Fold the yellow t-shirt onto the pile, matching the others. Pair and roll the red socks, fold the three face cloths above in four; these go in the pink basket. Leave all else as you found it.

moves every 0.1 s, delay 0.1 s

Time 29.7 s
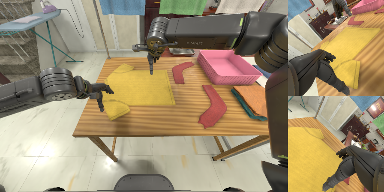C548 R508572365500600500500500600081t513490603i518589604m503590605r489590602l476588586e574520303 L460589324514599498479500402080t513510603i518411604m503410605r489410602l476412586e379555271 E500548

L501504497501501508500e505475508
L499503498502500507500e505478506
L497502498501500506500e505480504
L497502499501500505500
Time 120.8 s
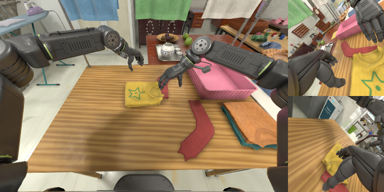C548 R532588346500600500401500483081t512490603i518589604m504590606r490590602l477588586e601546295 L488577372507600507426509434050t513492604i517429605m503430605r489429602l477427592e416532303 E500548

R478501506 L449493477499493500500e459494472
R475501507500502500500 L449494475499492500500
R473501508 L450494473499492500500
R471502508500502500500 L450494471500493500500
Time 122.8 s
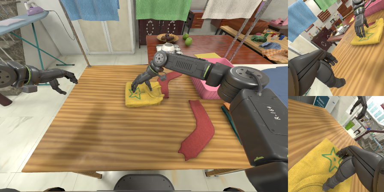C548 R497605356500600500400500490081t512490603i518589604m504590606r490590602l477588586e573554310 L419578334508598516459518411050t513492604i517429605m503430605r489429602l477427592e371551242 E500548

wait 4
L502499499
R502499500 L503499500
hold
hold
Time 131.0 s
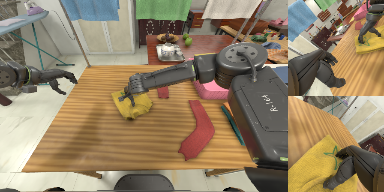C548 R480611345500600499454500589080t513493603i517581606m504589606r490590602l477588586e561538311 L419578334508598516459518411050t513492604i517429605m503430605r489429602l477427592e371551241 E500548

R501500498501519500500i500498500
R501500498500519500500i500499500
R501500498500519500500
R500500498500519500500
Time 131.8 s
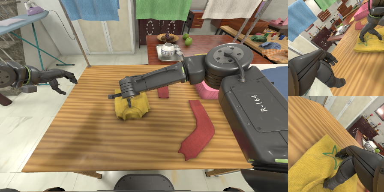C548 R480611344499600499491500600079t513493603i517580606m504589606r490590602l477588586e554539312 L419578334508598516459518411050t513492604i517429605m503430605r489429602l477427592e371551242 E500548

hold
Rm500501500
Rt501500500
Rm500500499
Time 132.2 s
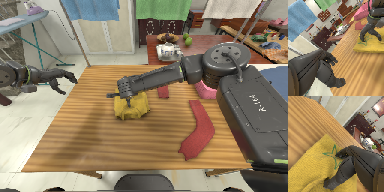C548 R480610344499600500496500600079t513494603i517581606m504590605r490590602l477588586e552539312 L419577334508598516459518411050t513492604i517429605m503430605r489429602l477427592e371551242 E500548

hold
Ri500501499
hold
Ri500501500m500500501
hold
Ri500499500
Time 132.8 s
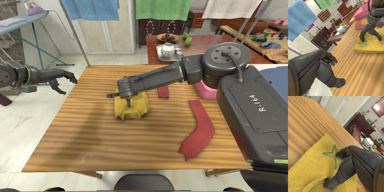C548 R480611344499600499496500600080t513494603i517582606m504590605r490590602l477588586e552539312 L419577334508598516459518411050t513492604i517429605m503430605r489429602l477427592e371551242 E500548

Ri500498500
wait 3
Ri500498500
Ri500498501m499500499
Ri500498501
Ri500497501
hold
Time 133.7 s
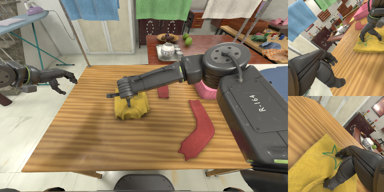C548 R480610344499600500496500600079t513494603i517580606m503590605r490590602l477588586e552539312 L419578334508598516459518411050t513492604i517429605m503430605r489429602l477427592e371551242 E500548

hold
Ri500499500m500500501
hold
hold
Ri499500500
hold
Rm501500500
hold
Rt502500500
Ri501500500
hold
Rt501500500m500500499
hold
hold
hold
Rm500500501
Ri500501500
hold
Rt500501500
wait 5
Ri500501499
hold
Rm499499499
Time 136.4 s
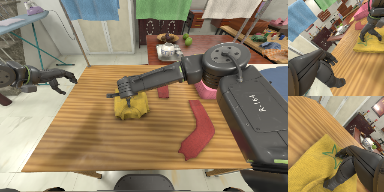C548 R480611344499600500496500600079t513494603i517581606m504590605r490590602l477588586e552539312 L419577334508598516459518411050t513492604i517429605m503430605r489429602l477427592e371551242 E500548

Ri500499501
Ri500498501
hold
Ri499500500m500500501
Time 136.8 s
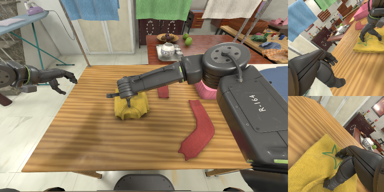C548 R480611344499600500496500600079t513494603i517581606m503589605r490590602l477588586e552539312 L419577334508598516459518411050t513492604i517429605m503430605r489429602l477427592e371551242 E500548

Ri500501500
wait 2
R501500499500502500500
R501500499500504500500m501500500
R501500499501507500500i500501499
R500500499501509499500e488496499
R500500499501510499500i500502499e485492498
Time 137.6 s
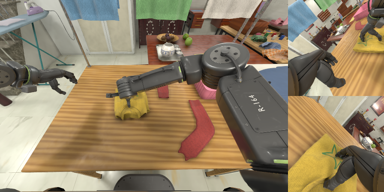C548 R480611344500600500500500600079t513494603i517581606m504590605r490590602l477588586e552539312 L419578334508598516459518411050t513492604i517429605m503430605r489429602l477427592e371551242 E500548

R500500499500511499500i500500501
R501500500500510500500i500499501e486492498
R501500500500508500500i500504499e487493498
Rt501500500i500506498m499500500
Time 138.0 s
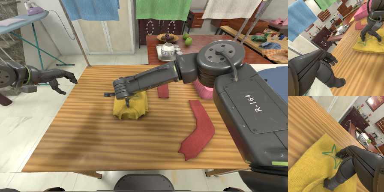C548 R480611344500600500510500599080t513494603i517583606m504590605r490590602l477588586e548537311 L419578334508598516459518411050t513492604i517429605m503430605r489429602l477427592e371551242 E500548

R501500499i500507498
hold
Rt501500500
hold
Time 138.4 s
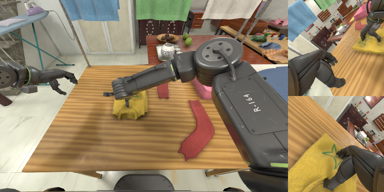C548 R480611344500600500514500599081t513494603i518590604m503590605r490590602l477588586e546535311 L419578334508598516459518411050t513492604i517429605m503430605r489429602l477427592e371551241 E500548

Ri500499500
hold
hold
B499500500
B497500500
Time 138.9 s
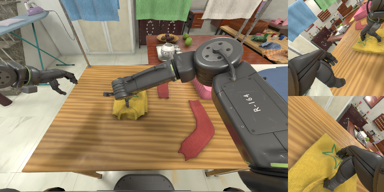C548 R480611344500600500514500599081t513494603i518589604m503590605r490590602l477588586e546535311 L419578334508598516459518411050t513492604i517429605m503430605r489429602l477427592e371551241 E500548

B495500500
B494500500
B493500500
B492500500
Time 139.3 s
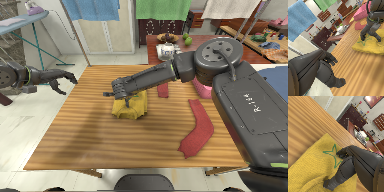C548 R480611344500600500514500599081t514494603i518589604m503590605r490590602l477588586e546535311 L419578334508598516459518411050t513492604i517429605m503430605r489429602l477427592e371551242 E500548

B491500500
B490500500
B489500500
B489500500
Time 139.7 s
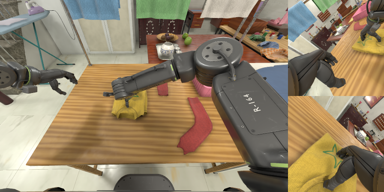C548 R480611344500600500515500599081t514494603i518589604m503590605r490590602l477588586e546535311 L419578334508598516459518411050t513492604i517429605m503430605r489429602l477427592e371551242 E500548

B489500500
Rm500499499 B490500500
B490500500
Rm500498500 B491500500
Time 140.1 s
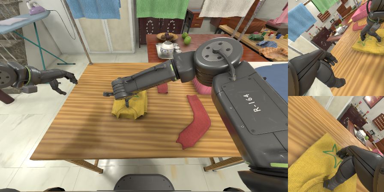C548 R480611344500600500515500599081t514494603i518589604m503590605r490590602l477588586e546535311 L419578334508598516459518411050t513492604i517429605m503430605r489429602l477427592e371551242 E500548

B492500500
Rm500499501 B493500500
Rt499500500 B494500500
B496500500
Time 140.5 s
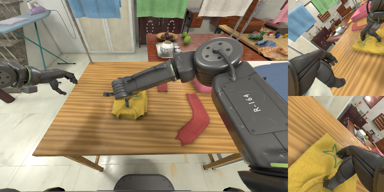C548 R480611344500600500515500599081t514494603i518589604m503589605r490590602l477588586e546535311 L419578334508598516459518411050t513492604i517429605m503430605r489429602l477427592e371551242 E500548

hold
hold
B499500500
B498500500
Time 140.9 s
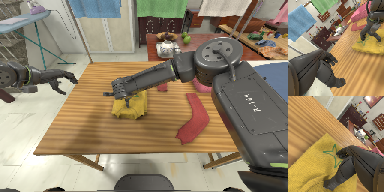C548 R480611344500600500515500599081t513494603i518589604m503589605r490590602l477588586e546535311 L419578334508598516459518411050t513492604i517429605m503430605r489429602l477427592e371551242 E500548

B496500500
B495500500
B494500500
B493500500
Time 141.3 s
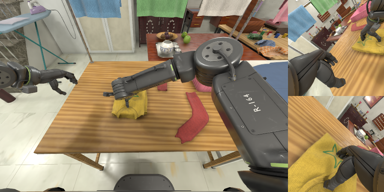C548 R480611344500600500515500599081t513494603i518589604m503589605r490590602l477588586e546535311 L419578334508598516459518411050t513492604i517429605m503430605r489429602l477427592e371551242 E500548

B492500500
B491500500
Rm501500500 B490500501
B489500501
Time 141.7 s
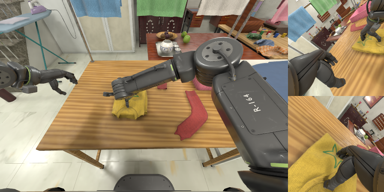C548 R480611344500600500515500599081t513494603i518589604m503589605r490590602l477588586e546535311 L419578334508598516459518411050t513492604i517429605m503430605r489429602l477427592e371551242 E500548

B489500500
Rt501500500m500500501 B489500500
B489500500
B489500500
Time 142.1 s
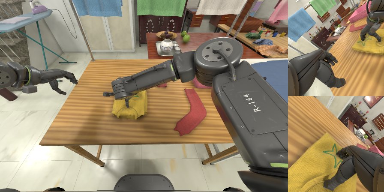C548 R480611344500600500515500599081t513494603i518589604m504591605r490590602l477588586e546535311 L419578334508598516459518411050t513492604i517429605m503430605r489429602l477427592e371551242 E500548

B490500500
Rt500499500m499498500 B490500500
B491500500
B491500500
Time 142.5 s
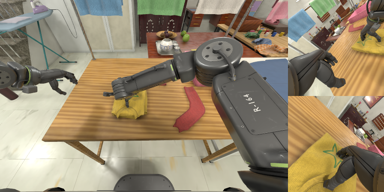C548 R480611344500600500515500599081t514494603i518589604m504590606r490590602l477588586e546535311 L419578334508598516459518411050t513492604i517429605m503430605r489429602l477427592e371551242 E500548

Rm500498500 B492500500
B493500500
B494500500
B495500500
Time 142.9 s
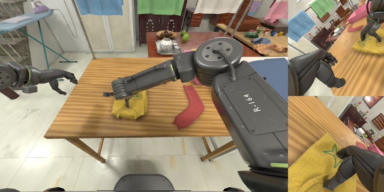C548 R480611344500600500515500599081t514493603i518589604m503589605r490590602l477588586e546535311 L419578334508598516459518411050t513492604i517429605m503430605r489429602l477427592e371551242 E500548

Rm500499500 B497500500
B498500500
hold
hold
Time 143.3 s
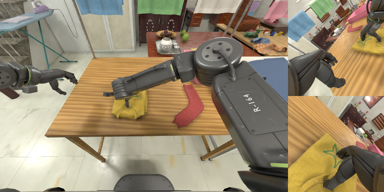C548 R480611344500600500515500599081t514493603i518589604m503589605r490590602l477588586e546535311 L419578334508598516459518411050t513492604i517429605m503430605r489429602l477427592e371551242 E500548

B498500500
B496500500
B495500500
Rm500499500 B494500500
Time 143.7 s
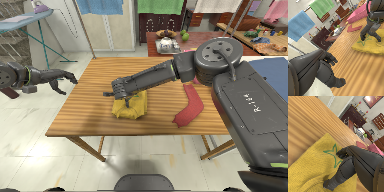C548 R480611344500600500515500599081t514493603i518589604m503589605r490590602l477588586e546535311 L419578334508598516459517411050t513492604i517429605m503430605r489429602l477427592e371551241 E500548

B493500500
B492500500
B491500500
Rt499500500 B490500500
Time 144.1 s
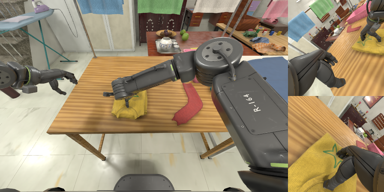C548 R480611344500600500515500599081t514493603i518589604m503589605r490590602l477588586e546535311 L419578334508598516459518411050t513492604i517429605m503430605r489429602l477427592e371551242 E500548

B490500500
Rm499500500 B490500500
B489500500
B489500500
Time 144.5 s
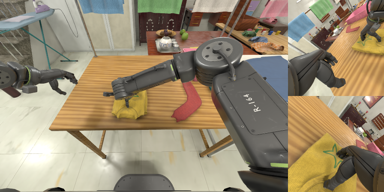C548 R480611344500600500515500599081t513494603i518589604m503590605r490590602l477588586e546535311 L419578334508598516459518411050t513492604i517429605m503430605r489429602l477427592e371551242 E500548

Rm500499500 B489500500
B489500501
Rt500499500 B490500501
Rm501499501 B491500500
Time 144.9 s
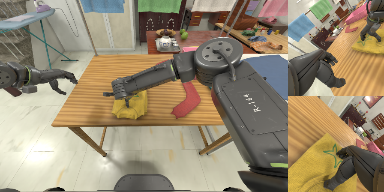C548 R480611344500600500515500599081t513494603i517589604m503590605r490590602l477588586e546535311 L419578334508598516459518411050t513492604i517429605m503430605r489429602l477427592e371551242 E500548

B491500499
Rt501500500 B492500500
B493500500
Rm500499500 B494500500
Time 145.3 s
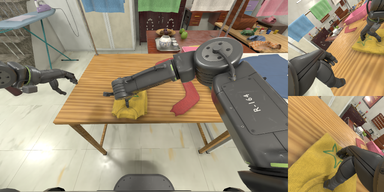C548 R480611344500600500515500599081t513494603i517589604m504590606r490590602l477588586e546535311 L419578334508598516459518411050t513492604i517429605m503430605r489429602l477427592e371551242 E500548

B495500500
B497500500
hold
hold
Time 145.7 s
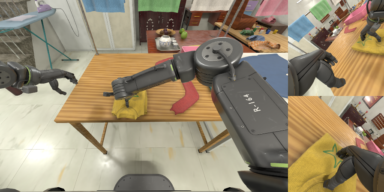C548 R480611345500600500515500599081t514494603i517589604m504590605r490590602l477588586e546535311 L419578334508598516459518411050t513492604i517429605m503430605r489429602l477427592e371551242 E500548

B499500500
B497500500
B496500500
B495500500
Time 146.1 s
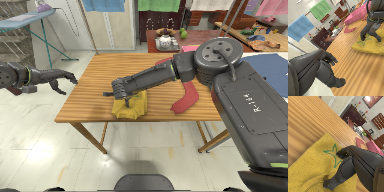C548 R480611344500600500515500599081t514494603i517589604m504590605r490590602l477588586e546535311 L419578334508598516459517411050t513492604i517429605m503430605r489429602l477427592e371551241 E500548

Rm499499500 B494500500
B492500500
B491499501
B491499501
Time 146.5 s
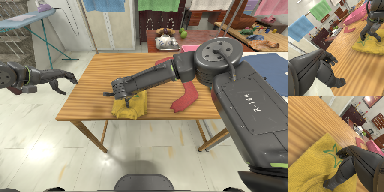C548 R480611344500600500515500599081t514494603i517589604m503590605r490590602l477588586e546535311 L419578334508598516459517411050t513492604i517429605m503430605r489429602l477427592e371551242 E500548

B490500500
B490501499
B489500500
B489500500
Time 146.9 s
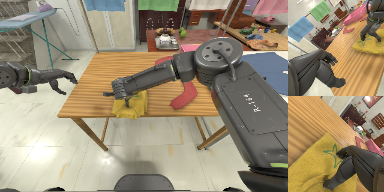C548 R480611344500600500515500599081t514494603i517589604m503590605r490590602l477588586e546535311 L419578334508598516459518411050t513492604i517429605m503430605r489429602l477427592e371551242 E500548

B489500500
Rm501498500 B490500500
B490500501
B490500500
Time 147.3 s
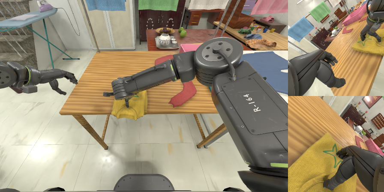C548 R480611344500600500515500599081t514494603i517589604m503589605r490590602l477588586e546535311 L419578334508598516459518411050t513492604i517429605m503430605r489429602l477427592e371551242 E500548

Rt499500500m500499500 B490500500
B492500500
B493500500
B494500500
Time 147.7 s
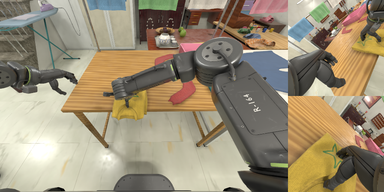C548 R480611345500600500515500599081t513494603i517589604m504589605r490590602l477588586e546535311 L419578334508598516459518411050t513492604i517429605m503430605r489429602l477427592e371551242 E500548

Rm500500501 B495500500
B496500500
hold
hold
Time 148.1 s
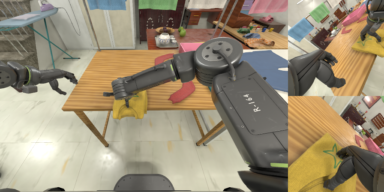C548 R480611344500600500515500599081t513494603i517589604m504590606r490590602l477588586e546535311 L419578334508598516459518411050t513492604i517429605m503430605r489429602l477427592e371551242 E500548

Rm499499500
hold
Rt501500500
hold
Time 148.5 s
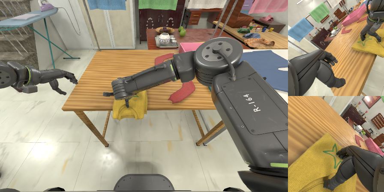C548 R480611344500600500515500599081t513494603i517589604m503590606r490590602l477588586e546535311 L419578334508598516459517411050t513492604i517429605m503430605r489429602l477427592e371551241 E500548

hold
hold
hold
Rm500500499
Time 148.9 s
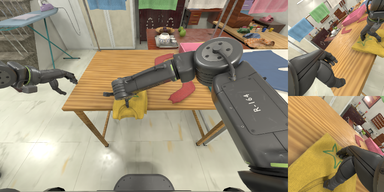C548 R480611344500600500514500599081t513494603i517589604m503590606r490590602l477588586e546535311 L419578334508598516459518411050t513492604i517429605m503430605r489429602l477427592e371551241 E500548

hold
hold
hold
hold
Rm500499501
hold
hold
hold
hold
hold
hold
hold
hold
hold
hold
hold
hold
hold
hold
hold
hold
Rm501499500
hold
hold
hold
hold
Rm499500500
hold
hold
hold
hold
hold
Rm500499501
hold
hold
hold
hold
hold
hold
Rm500500499
hold
hold
hold
hold
hold
hold
Rm499499501
hold
hold
hold
Rm500499500
hold
hold
hold
hold
hold
hold
hold
hold
hold
Rm501500500
hold
hold
hold
hold
Rm499500500
hold
hold
hold
Rm500499500
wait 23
Rt501500500m500500501
hold
hold
hold
hold
hold
Rm500499499
hold
hold
hold
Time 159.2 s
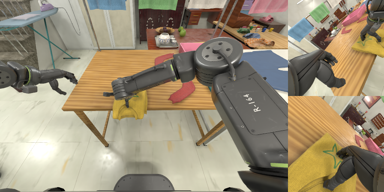C548 R480611344500600500514500599081t514494603i517589604m503590605r490590602l477588586e546535311 L419578334508598516459518411050t513492604i517429605m503430605r489429602l477427592e371551241 E500548

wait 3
L500506494503500499500t500502500i500498500m500498500r500498500l500498500e499504491
Re499500499 L498514488506500498500t500508500i500492500m500492500r500492500l500493499e499507478
Rm500500501 L497525479510500496500t500513500i500488500m500487500r500487500l500490497
L495533472514500494500t500515500i500487500m500484500r500485500l500488495
L496536469517500493500t500511499m500488500r500490500
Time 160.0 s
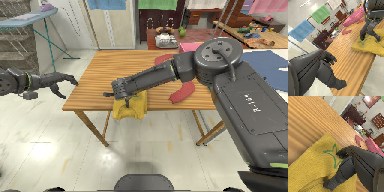C548 R480611344500600500514500599081t514494603i517589604m503590605r490590602l477588586e545535311 L419582332510597520459523412064t513499604i517422605m503422605r489422603l476421590e371553236 E500548

L498538470518500492500t500506499i500495499r500493500l500495497
L500537472518500492500i500497499
L501536476518500492500e509507463
L503534478518500491500e508504472
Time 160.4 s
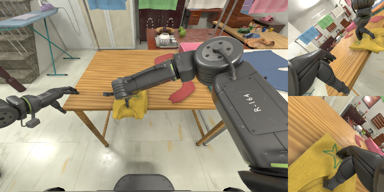C548 R480611345500600500514500599081t514494603i517589604m503590606r490590602l477588586e546535311 L418593324517591538462542417080t513510603i518412605m503411605r489410603l477414587e373556220 E500548

Rm500499500 L506533480519500491500e505500486
L511533482519500491500e500496498
L515532484519499492500e496495512
Rm500499499 L520531485519499492500e492495526
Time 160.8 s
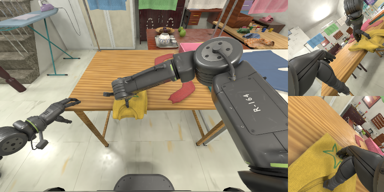C548 R480611345500600500514500599081t514494603i517589604m504590606r490590602l477588586e545535311 L419604318525580555466560428080t513510603i518411604m503410605r489409603l477414587e375557213 E500548

L522529486519499492500e490496543
L525526488519499491500e490500557
Rm499500500 L527523490518499491500e493505570
L530518493518499492500e498511578
